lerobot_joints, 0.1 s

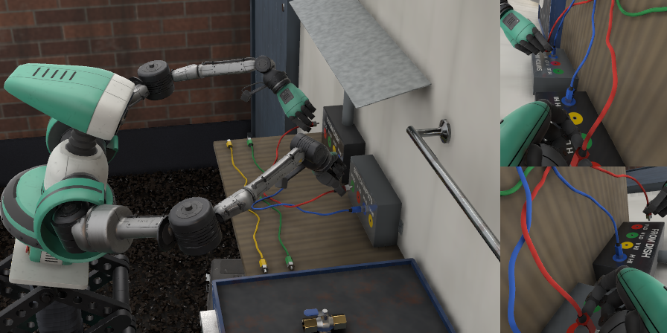R joints 120 33 -91 69 104 -58 -74, 725 -120 998, 64 -15 -75, -2 98 -22, 4, tips 18 33 106, 19 59 107, 6 45 63, -10 43 56, -22 42 51. L joints 119 48 -94 67 126 -55 -94, 724 227 998, 66 -2 -75, 3 100 0, 3, tips 17 -34 106, 18 -59 108, 6 -45 63, -10 -43 56, -22 -42 51. Torso joints 141. Base. Camera 252 -1611 2020, 14 84 -52, 99 -16 -1
{"right_j1.pos": 119.8, "right_j2.pos": 33.1, "right_j3.pos": -91.0, "right_j4.pos": 68.6, "right_j5.pos": 104.2, "right_j6.pos": -58.2, "right_j7.pos": -73.8, "right_grip.pos": 4, "right_thumb_x.pos": 18.1, "right_thumb_y.pos": 33.3, "right_thumb_z.pos": 106.1, "right_index_x.pos": 18.6, "right_index_y.pos": 58.8, "right_index_z.pos": 107.4, "right_middle_x.pos": 6.4, "right_middle_y.pos": 45.2, "right_middle_z.pos": 63.4, "right_ring_x.pos": -10.5, "right_ring_y.pos": 42.6, "right_ring_z.pos": 55.8, "right_little_x.pos": -22.0, "right_little_y.pos": 41.8, "right_little_z.pos": 50.9, "left_j1.pos": 119.2, "left_j2.pos": 47.5, "left_j3.pos": -93.5, "left_j4.pos": 67.1, "left_j5.pos": 126.0, "left_j6.pos": -55.3, "left_j7.pos": -93.7, "left_grip.pos": 3, "left_thumb_x.pos": 17.3, "left_thumb_y.pos": -33.6, "left_thumb_z.pos": 106.1, "left_index_x.pos": 18.3, "left_index_y.pos": -58.6, "left_index_z.pos": 107.6, "left_middle_x.pos": 6.4, "left_middle_y.pos": -44.7, "left_middle_z.pos": 63.2, "left_ring_x.pos": -10.2, "left_ring_y.pos": -43.3, "left_ring_z.pos": 55.7, "left_little_x.pos": -22.0, "left_little_y.pos": -42.0, "left_little_z.pos": 50.6, "t1.pos": 141.3, "forward.pos": 0.0, "left.pos": 0.0, "turn_left.pos": 0.0}

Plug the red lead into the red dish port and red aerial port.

{"right_j1.pos": 118.6, "right_j2.pos": 31.2, "right_j3.pos": -91.8, "right_j4.pos": 65.1, "right_j5.pos": 106.6, "right_j6.pos": -59.2, "right_j7.pos": -75.5, "right_grip.pos": 0, "right_thumb_x.pos": 18.8, "right_thumb_y.pos": 43.2, "right_thumb_z.pos": 101.3, "right_index_x.pos": 20.2, "right_index_y.pos": 49.0, "right_index_z.pos": 102.6, "right_middle_x.pos": 6.5, "right_middle_y.pos": 44.4, "right_middle_z.pos": 63.2, "right_ring_x.pos": -10.7, "right_ring_y.pos": 42.9, "right_ring_z.pos": 55.6, "right_little_x.pos": -21.5, "right_little_y.pos": 41.5, "right_little_z.pos": 51.3, "left_j1.pos": 117.6, "left_j2.pos": 44.9, "left_j3.pos": -94.0, "left_j4.pos": 62.2, "left_j5.pos": 129.0, "left_j6.pos": -58.2, "left_j7.pos": -97.5, "left_grip.pos": 0, "left_thumb_x.pos": 17.7, "left_thumb_y.pos": -43.4, "left_thumb_z.pos": 101.4, "left_index_x.pos": 20.2, "left_index_y.pos": -48.8, "left_index_z.pos": 102.1, "left_middle_x.pos": 6.4, "left_middle_y.pos": -44.7, "left_middle_z.pos": 63.3, "left_ring_x.pos": -10.6, "left_ring_y.pos": -43.8, "left_ring_z.pos": 55.2, "left_little_x.pos": -21.5, "left_little_y.pos": -41.6, "left_little_z.pos": 50.7, "t1.pos": 140.9, "forward.pos": -0.1, "left.pos": 0.0, "turn_left.pos": 0.0}
